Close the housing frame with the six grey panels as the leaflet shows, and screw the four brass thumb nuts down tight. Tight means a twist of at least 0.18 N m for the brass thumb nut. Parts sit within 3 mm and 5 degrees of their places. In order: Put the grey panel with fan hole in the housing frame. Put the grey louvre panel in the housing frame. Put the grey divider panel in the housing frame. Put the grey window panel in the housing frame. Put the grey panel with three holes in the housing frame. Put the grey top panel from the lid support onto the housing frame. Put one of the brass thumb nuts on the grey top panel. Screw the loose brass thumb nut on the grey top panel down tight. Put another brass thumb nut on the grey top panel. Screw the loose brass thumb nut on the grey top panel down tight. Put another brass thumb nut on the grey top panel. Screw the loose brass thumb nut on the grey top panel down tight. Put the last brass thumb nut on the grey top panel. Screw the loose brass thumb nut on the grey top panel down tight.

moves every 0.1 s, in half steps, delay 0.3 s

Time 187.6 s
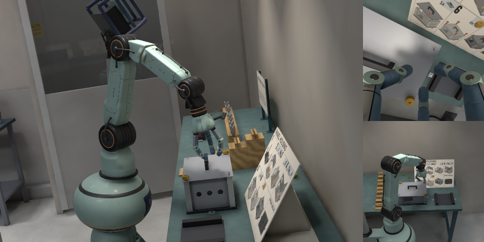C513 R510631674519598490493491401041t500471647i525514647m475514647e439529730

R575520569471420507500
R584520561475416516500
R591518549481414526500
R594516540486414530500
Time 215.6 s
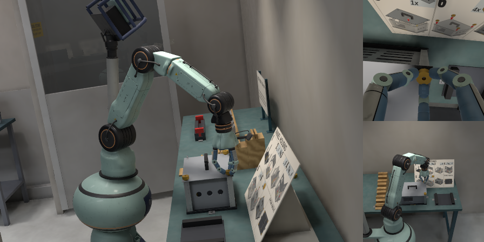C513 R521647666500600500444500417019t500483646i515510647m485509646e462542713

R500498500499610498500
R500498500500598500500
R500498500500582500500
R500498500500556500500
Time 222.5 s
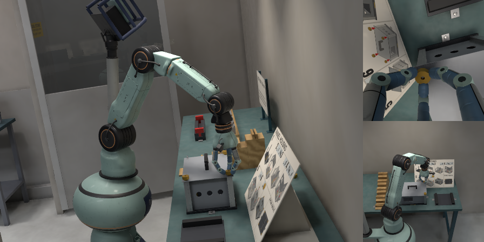C513 R521647666500600501434499575020t500480646i515509647m486508646e462542713

R500498500500604500500i487493493m511492494
R500498500500608500500t500511495i485492492m512492493
R499498498501610502500t500512495i484491491m514491492
R497498499501610502500t500513494i483490490m515490491
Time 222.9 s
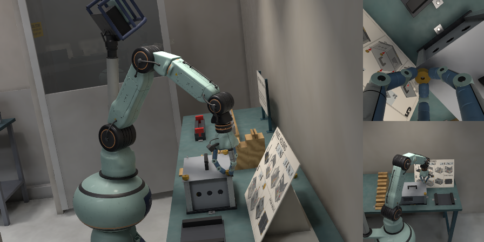C513 R521647666500600501477499597020t500481646i515509646m486509646e462542713

R498498501499610503500
R498498501498608501500i484490491
R498498501500608500500
R497498502500610500500
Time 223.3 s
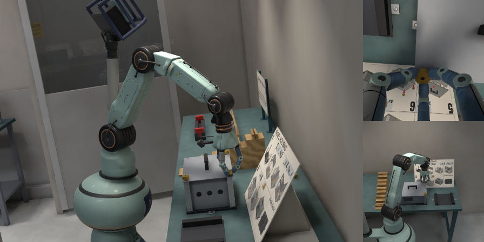C513 R521647666500600501557499582019t500481646i514509646m486509646e462542713

R497498502501610502500
R497498502501610502500
R497498502500610500500
R498498504500610500500
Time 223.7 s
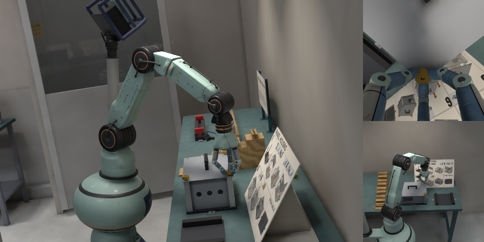C513 R521647666500600500599500513019t500481646i514509646m486508646e462542713

R498498504501610502500
R498498504501610502500
R498498504500610500500
R498498504500610500500
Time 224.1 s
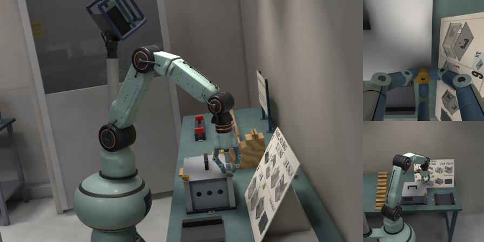C513 R521647666500600500576500435019t500482646i514510647m486509646e462542713

R499498506500608500500
R500498504500610500500
R500498504501610502500
R500498504501610502500
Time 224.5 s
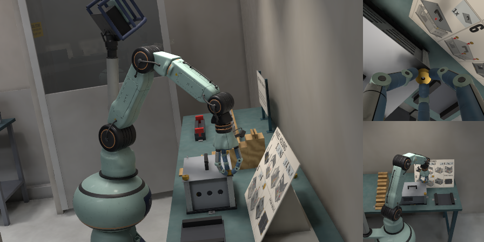C513 R521647666500600500502500400019t500482646i515510647m486509646e462542713

R500498504500610500500
R500498504500610500500
R502498503500608500500
R501498502500610500500
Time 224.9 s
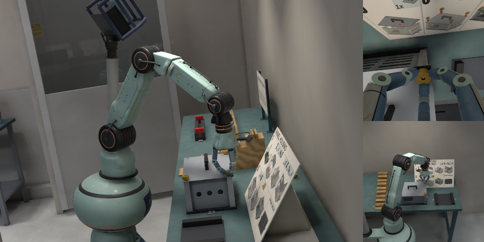C513 R521647666500600500428500431019t500482646i515510647m486509646e462542713

R501498502500600500500
R501498502500582500500t500512495i482490490m513488492
R501498502500556500500
R501498502500524500500
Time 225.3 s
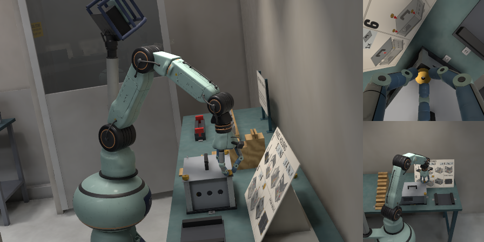C513 R521647666500600500400500508019t500481646i515509647m487509646e462542713

R503498501500506500500
hold
hold
Rt500506497i491495495m507495496
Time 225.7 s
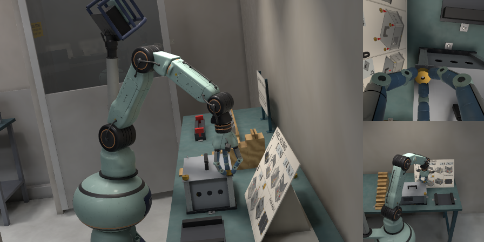C513 R521647666500600500413500549019t500481647i515509647m486508646e462542713

Rt500499500i500499500m501500500
Rt500498500i502501500m498501500
R500498500t500496500i503502500m496502500
Rt500494500i506503500m492503500
Rt500496500i506503499m493503500
Ri504502499
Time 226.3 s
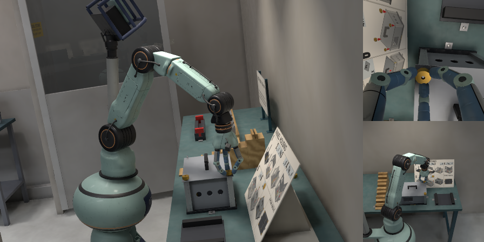C513 R521647666500600500413500549023t500479647i517510647m485510647e462542713

Ri501500500m498501500
R500502500500494500500
R502502499500482500500
R502502499500468500500
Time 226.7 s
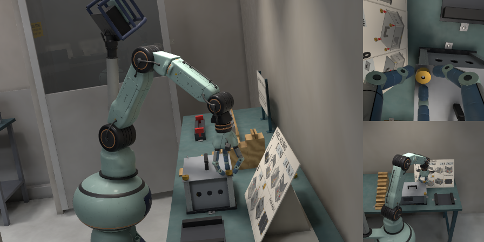C513 R521647666500600500413500549035t500474647i522513646m478512647e462542713

R502500499500456500500
R500500500500436500500
R500500500500410500500
R500500500500396500500
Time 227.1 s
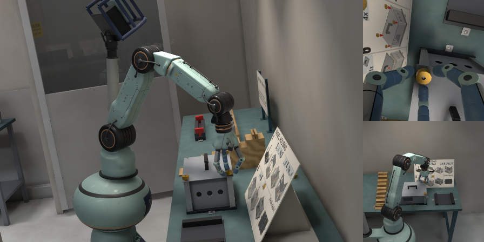C513 R521647666500600500407500537035t500474647i522513647m478513647e462542713

R500500500500392500500
R500500500500390500500
R500500500500390500500
R500500500500390500500
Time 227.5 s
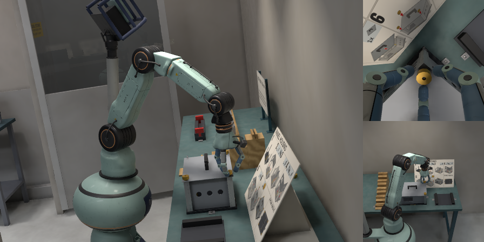C513 R521647666500600500403500475035t500474647i522513647m478513647e462543713

R500500500502390499500
R500500500502390499500
R500500500500390500500
R500500500500390500500
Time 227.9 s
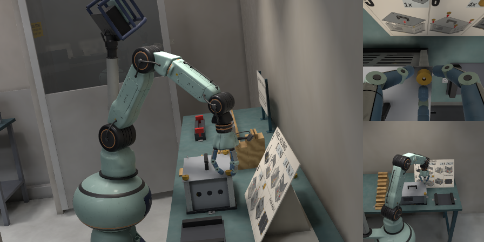C513 R521647666500600500463500407035t500474647i522513647m478513647e462542713

R500500500500390500500
R500500500500392500500
R500500500500390500500
R500500500500388500500
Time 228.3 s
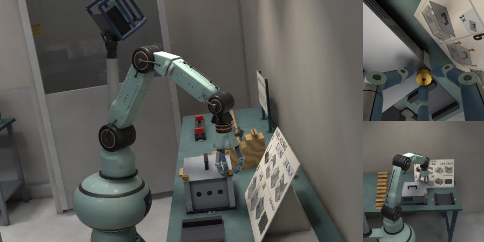C513 R521647666500600500545500411035t500474647i522513647m478513647e462542713

R500500500500390500500
R500500500500390500500
R500500500500390500500
R500500500500390500500
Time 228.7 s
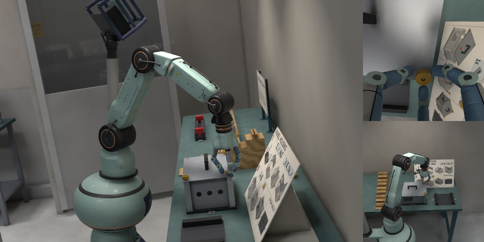C513 R521647666500600500593500464035t500474647i522513647m478513647e462542713

R500500500500392500500
R500500500500404500500
R500500500500424500500
R500500500500452500500
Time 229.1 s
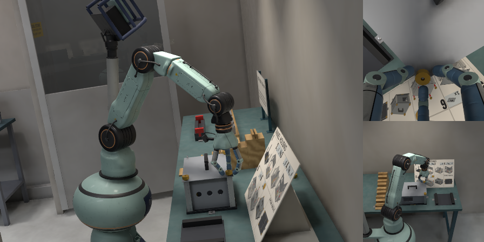C513 R521647666500600500589500545035t500474647i522513647m478513647e462542713

R500500500500480500500
hold
hold
Rt500505500i495497500m504498500
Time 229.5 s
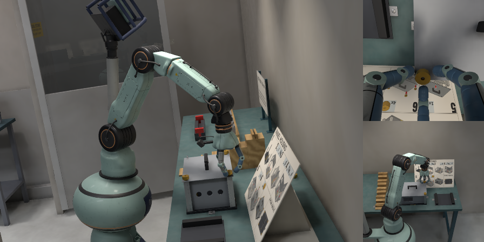C513 R521647666500600500549500587035t500474647i522513647m478513647e462542713

hold
Rt500505500i495497500m504498500
Rt500505500i495497500m504497500
Rt500505500i495497500m504497500
Rt500500499i499499499m504497500
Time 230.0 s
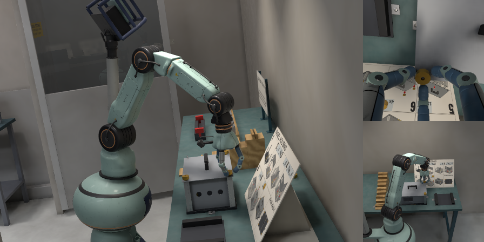C513 R521647666500600500549500587029t500478647i519511647m480511647e462542713

Rt500502499i497498498m501500499
Rt500507497i491495495m507496496
Rt500513495i485492492m512493493
Rt500511495i486492493m511494494
